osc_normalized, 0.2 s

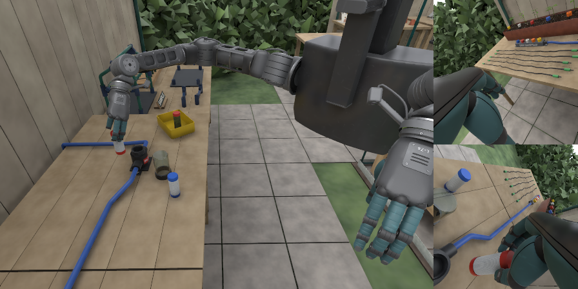R 558 -502 166, 35 -19 -92, 46 89 -1, 24, tips 15 28 124, 25 67 125, 7 68 125, -10 42 57. L 449 215 283, 11 -7 -99, -97 -24 -9, 96, tips 15 12 123, 21 -106 124, 4 -106 125, -13 -107 122. Camera 801 244 614, -56 -60 -57, -73 69 -1

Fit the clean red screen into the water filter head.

[-0.222, -0.013, 0.012, 0.011, 0.021, -0.025, 0.80, 0.000, 0.000, 0.000, 0.000, 0.000, 0.000, 0.000, 0.000, 0.000, 0.000, 0.000, 0.000, 0.000, 0.000, 0.000, 0.000, 0.000, 0.000, -1.00, 0.000, 0.000, 0.000, 0.000, 0.000, 0.000, 0.000, 0.000, 0.000, 0.000, 0.000, 0.000]
